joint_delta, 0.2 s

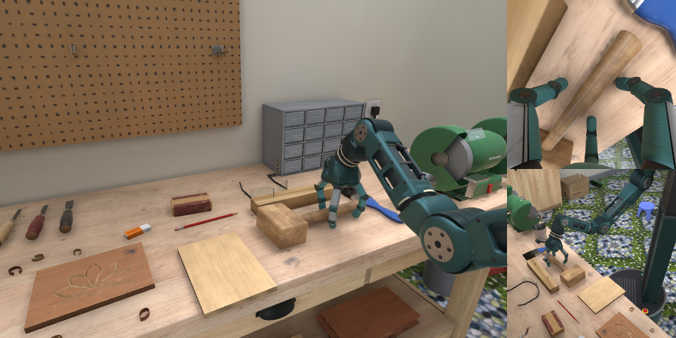R joints -36 43 79 12 -84 164, 527 348 19, 0 0 -100, -58 -81 0, 84, tips 0 -50 153, 44 25 153, -44 25 153. Torso joints 582. Camera -176 321 409, 87 33 -37, 35 -94 -1

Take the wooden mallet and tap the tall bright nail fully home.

R500500500500501500487t500511500i491495500m509495500
